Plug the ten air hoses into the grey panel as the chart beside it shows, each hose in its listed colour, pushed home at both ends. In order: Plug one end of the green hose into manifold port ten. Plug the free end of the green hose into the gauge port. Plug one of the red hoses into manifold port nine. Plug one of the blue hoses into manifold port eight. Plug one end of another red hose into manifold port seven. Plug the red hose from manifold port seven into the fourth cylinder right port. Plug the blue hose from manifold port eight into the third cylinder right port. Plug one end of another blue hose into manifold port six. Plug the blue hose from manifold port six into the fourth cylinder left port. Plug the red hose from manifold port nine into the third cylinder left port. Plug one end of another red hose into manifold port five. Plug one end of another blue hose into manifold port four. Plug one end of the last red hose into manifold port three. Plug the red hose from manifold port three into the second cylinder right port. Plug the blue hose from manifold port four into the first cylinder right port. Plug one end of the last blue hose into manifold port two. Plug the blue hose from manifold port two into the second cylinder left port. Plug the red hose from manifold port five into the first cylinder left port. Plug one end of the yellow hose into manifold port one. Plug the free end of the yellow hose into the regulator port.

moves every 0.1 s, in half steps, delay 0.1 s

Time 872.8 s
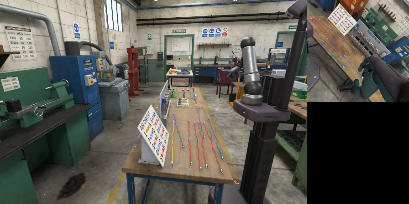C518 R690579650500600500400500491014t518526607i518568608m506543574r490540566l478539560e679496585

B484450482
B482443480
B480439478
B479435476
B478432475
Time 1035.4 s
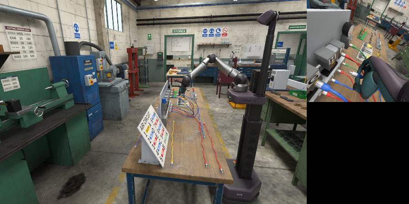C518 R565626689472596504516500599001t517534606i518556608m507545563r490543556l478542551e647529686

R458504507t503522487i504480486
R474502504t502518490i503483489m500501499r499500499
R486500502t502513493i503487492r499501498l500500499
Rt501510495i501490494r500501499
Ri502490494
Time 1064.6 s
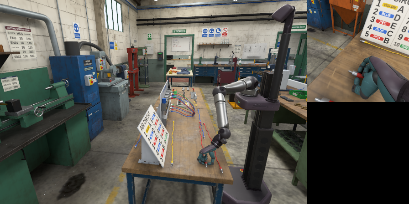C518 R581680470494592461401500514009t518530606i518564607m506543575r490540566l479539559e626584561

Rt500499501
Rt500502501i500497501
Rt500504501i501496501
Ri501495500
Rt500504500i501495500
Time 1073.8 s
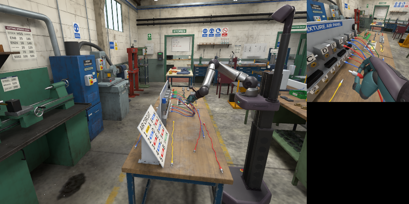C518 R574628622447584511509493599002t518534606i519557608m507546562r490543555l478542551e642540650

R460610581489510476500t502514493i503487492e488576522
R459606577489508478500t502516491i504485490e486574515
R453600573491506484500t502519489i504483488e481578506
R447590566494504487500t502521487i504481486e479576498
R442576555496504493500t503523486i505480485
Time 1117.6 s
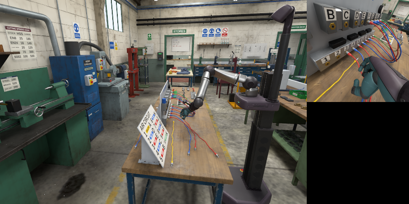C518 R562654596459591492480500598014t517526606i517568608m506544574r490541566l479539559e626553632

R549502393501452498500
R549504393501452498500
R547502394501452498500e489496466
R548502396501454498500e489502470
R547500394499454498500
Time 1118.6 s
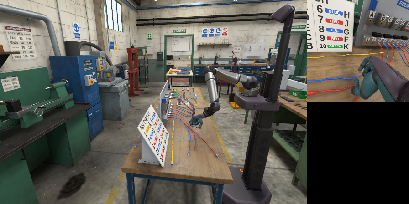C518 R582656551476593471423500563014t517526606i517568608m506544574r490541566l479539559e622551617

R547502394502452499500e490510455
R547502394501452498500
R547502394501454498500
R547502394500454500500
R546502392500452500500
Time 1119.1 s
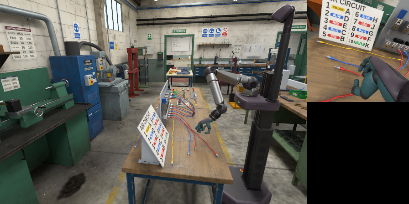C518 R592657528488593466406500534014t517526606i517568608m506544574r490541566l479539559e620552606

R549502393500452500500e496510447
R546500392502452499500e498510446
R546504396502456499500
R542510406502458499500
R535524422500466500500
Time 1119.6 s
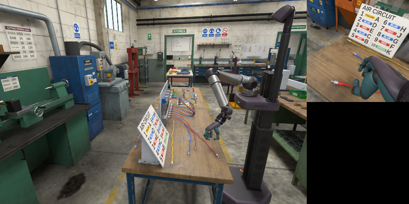C518 R601658507499594465400500503014t517526606i517568608m506544574r490541566l479539559e619554594

R527542444500474500500
R519556465500484500500
R510564484
R505558494e494554487
R502544501e494548495
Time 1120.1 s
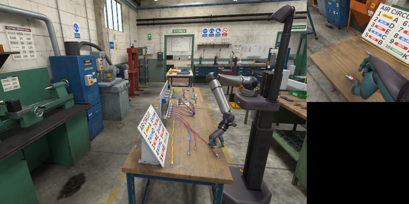C518 R606668495506594467401501485014t517526606i517568608m506544574r490541566l479539559e619561585

R502528501e497532497
hold
hold
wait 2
R502502499t500502500i500498500
R501510498t500508498i501492497m500500498r500500498l500500499
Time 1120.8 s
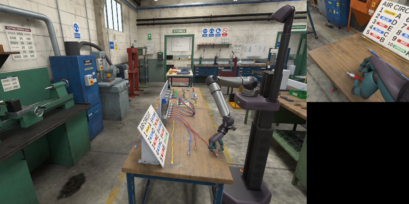C518 R606673495505594466401501485014t517526606i517568608m506544574r490541566l479539559e618567584

R503518495t500503499i500497499m500500499r500499500l501500500
R502524493t501509497i502492497m500500498r500500498l500500498
R503526495t500499501i500499501m500500501r500500501l500500501
R501524498t501504499i501494498m500500499r500500498l500500499
R502520501t500495502i499504502m500500502r500500502l500500502
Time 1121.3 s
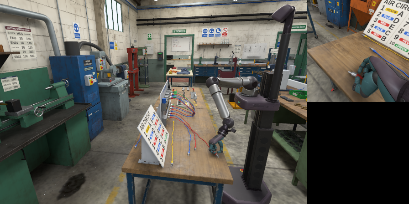C518 R606677494506594466401501485003t518534604i519560605m506543572r490540565l479539558e618570583

R502516501r500500501
Ri499505503
Ri499502501
hold
Ri499502501
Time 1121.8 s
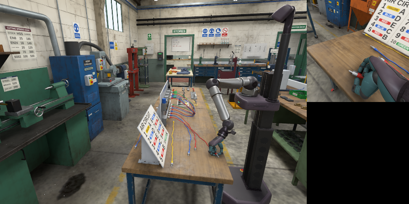C518 R606680494505594466401500485008t518530606i518563607m506543574r490540566l478539560e619573582

Rt499499501
Ri499503501
Rt499504501i500496501
Rt500504501
hold
Rt500503500i501495500
Ri501495500
Rt500501498i501497498l501500499
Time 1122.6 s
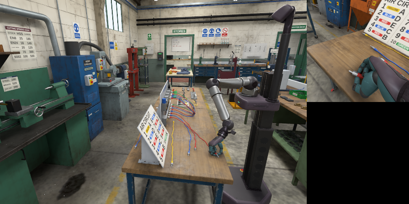C518 R606680494505594466401500485003t518533607i518559608m506543574r490540566l478539560e619572582

Rt501509495i502490494m500500497r500500498l501500498
Rt502517490i503484489r500500497l501500497
Rt502519489i503483489m500500497
R503500503t502520489i503482489m500500497r500500497l501500497
Rm500500497r500500497
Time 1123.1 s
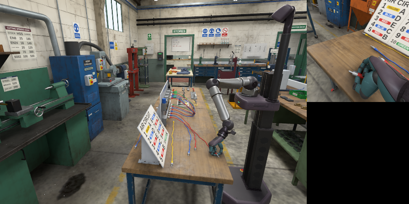C518 R606680494505594466401500485001t518535605i519557606m506543571r490540563l479539557e619573582

Rm500500497l501500498
Rm500500497r500500497l500500498
hold
Rm500500497r500501497l500500498
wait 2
R502492506m500501498r500501498l500501499
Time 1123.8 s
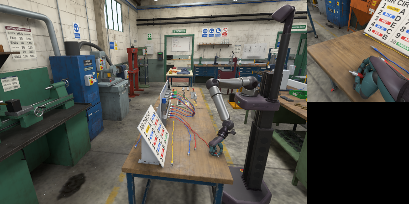C518 R606680494505594466401500485000t518535605i519557607m506544565r490541558l479539553e619573582

R501480510
R500460521
R497440532498504501500t503515491i503485491m500501499r500501499l500501499
R499426552500510500500t502511494i502489494m500501498e498442549
R501420571500518500500t501508496i501492496l500501499
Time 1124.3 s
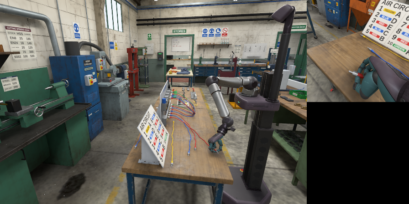C518 R606674497505594466401500486001t518535605i519557607m506545563r490542556l478541551e618568585

R501422592502530499500r499501499l500501499
R502428608502538499500t501510495i502489494m500500501l500501500
R502434616502544501500t502513494i503487493
R500442623502546501500t502515492i503485491e514448567
R498450624502548499500t502517491i503484490e515456571
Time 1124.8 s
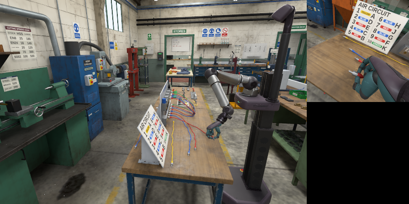C518 R605660515498594466400500507002t518535605i519558608m506545562r490543555l478542551e619554598

R497456626502548499500t502518489i504482488e517460570
R494462625502548499500t502519489e520460567
R492464626502548499500e524460566
R488466625502548499500e527460567
R487464627502548499500e531460568
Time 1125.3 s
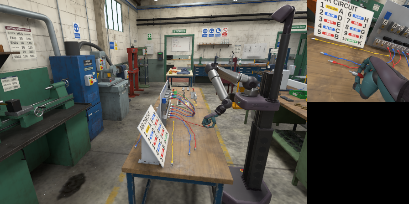C518 R603650543486594470410500543001t518535605i519557607m506546562r490543555l478542551e623545613

R482466627502548499500e534460571
R478464628502548499500e539460567
R476466627501548498500e543460566
R470464628501548498500t502515492i503485491e548460563
R466464629502548499500t502511495i502489494m500500499r500501499l500500499e550462560
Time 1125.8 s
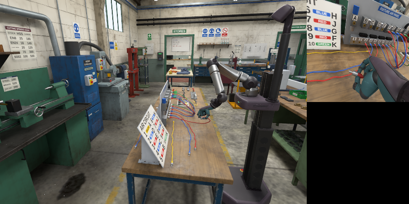C518 R598643570478595477430501571001t518535605i519557607m506546562r490543555l478542551e630537627

R462464629502548499500t501508497i501491496e550464556
R460466629502548499500i502491495r500501500e549468552
R458466628501546498500l501500501e548474546
R453466627501546498500e544476541
R451466626501546498500e538484536
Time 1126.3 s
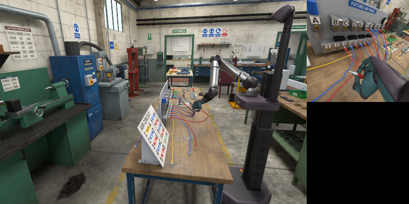C518 R589636597473595487458500591002t518534606i519557608m506546562r490544555l478542550e641529639

R448466625502546499500e531490532
R448466623502546499500e525496528
R446466623502544499500e518502524
R445466621501544498500
R442470618500542500500
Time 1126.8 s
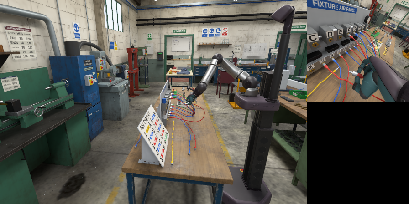C518 R578629623471596497489500599002t518534606i519557608m506546561r490544555l478542551e648527646

R438474611500540500500
R433484596500534500500
R427494577500526500500
R422508553t502510495i502490494m500500501r500499500
R420516533502508499500t501509496i501491495
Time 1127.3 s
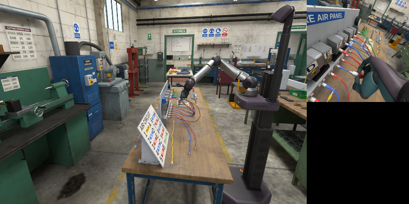C518 R564625644472596503514501599002t518534606i519557608m506546562r490544555l478542551e646532648

R429516520t502510495i501490494
R441512512t502512494i501488492
R458504507t502514493i503486492
R472502504t501513493i502487492
Rt501508496i501491495r500501499
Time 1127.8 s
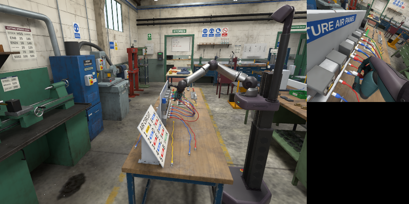C518 R550628648473596505517500599002t519535606i518557608m506546562r490543556l478542551e638541645

hold
hold
R502498499
hold
hold
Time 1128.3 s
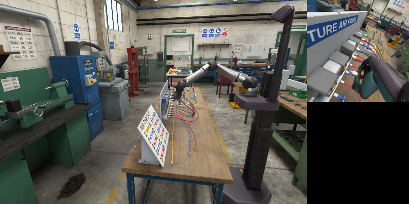C518 R549628648472596505517500599002t519534606i518557608m506546562r490544555l478542551e637542644

hold
R498498501
R494498500500498500500
R490498501
R488496502
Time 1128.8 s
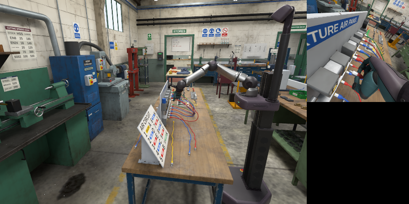C518 R548628648472596505516500599002t519534606i518557608m506546562r490544555l478542551e636542644

R488496502501498502500
R490496501
R490498501
R490496501
R492496500
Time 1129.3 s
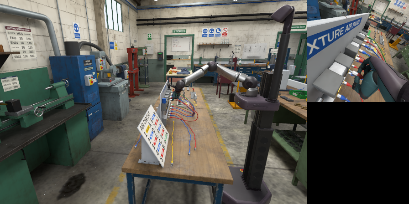C518 R545628648472596505515500599002t519534606i518557608m506546562r490544555l478542551e635543643

R494496500t500510496i502490494r500499500
Rt501512495i503488493
Rt501514493i503486491
Rt502516492i503485490
Rt503517490i504483488
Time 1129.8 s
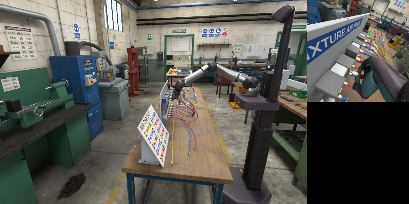C518 R544628648472596505515500599002t518535606i518557608m506546562r490543556l478542551e635544642

R498498499t503519489i504481486
hold
Ri504481487
hold
hold
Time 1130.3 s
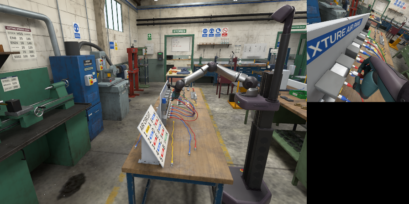C518 R544628648472596505515500599001t518535605i519557607m506546562r490543556l478542551e634544642

hold
R496498499t503521488i505479485
R493500498498502501500t503523486i505478483
R487500498t504523485i506477482
R482500497501502502500
R480498498501502502500t504523485
R477494499
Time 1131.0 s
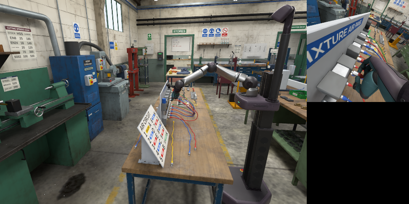C518 R543628648472596504517500599001t518536605i518557607m506546562r490543556l478542551e634545642

R474496497
R472496498
hold
hold
hold
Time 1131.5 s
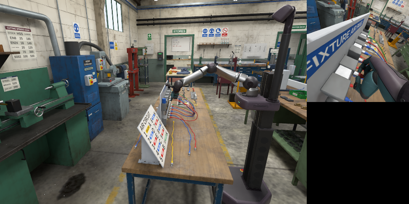C518 R541628648471596505518500598000t517536605i518558607m506546562r490543556l478542551e632547640

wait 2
R489496497
R497496497
R504498499
R510498499
R510498499
